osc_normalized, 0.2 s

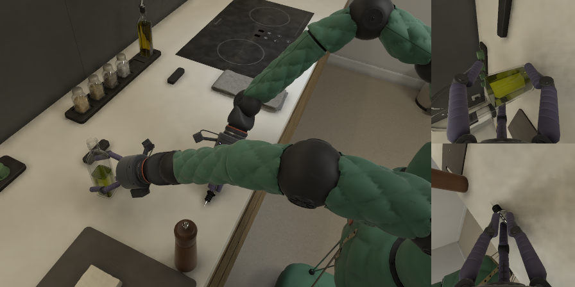R 557 101 24, 2 71 -70, 86 -37 -36, 15. L 825 232 57, 85 14 -50, -35 -56 -75, 81. Camera 365 601 777, 25 -63 -73, -90 -43 6

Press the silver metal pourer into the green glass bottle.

[0.000, 0.000, 0.000, 0.000, 0.000, 0.000, 1.00, -0.001, 0.003, -0.001, -0.001, 0.004, 0.001, 0.05]
